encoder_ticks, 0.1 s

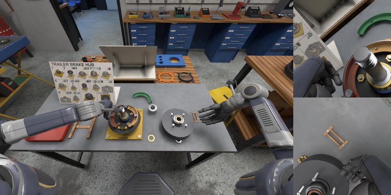R joints 76 57 -72 85 82 -100 91, 430 -300 151, -5 90 -43, 8 -43 -90, 64, tips 15 8 124, 21 86 126, 4 86 125, -12 86 122, -28 89 109. L joints 63 78 -112 116 34 -59 70, 456 211 115, 0 0 -100, -100 1 0, 10, tips 17 -29 107, 18 -65 107, 6 -44 74, -10 -41 66, -21 -39 59. Torso joints 670. Base. Head 0 50. Camera 110 0 677, 64 0 -77, 0 -100 0
2911,2694,1223,3016,2984,913,3078,64,15,8,124,21,86,126,4,86,125,-12,86,122,-28,89,109,2768,2939,779,3362,2433,1373,2850,10,17,-29,107,18,-65,107,6,-44,74,-10,-41,66,-21,-39,59,670,0,0,2048,2048,2616

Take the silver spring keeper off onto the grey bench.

2911,2694,1223,3016,2984,913,3078,64,15,8,124,21,86,126,4,87,125,-12,86,122,-28,89,109,2766,2939,781,3361,2434,1371,2850,10,17,-28,107,18,-66,108,6,-44,75,-10,-41,66,-21,-39,59,670,0,0,2048,2048,2616
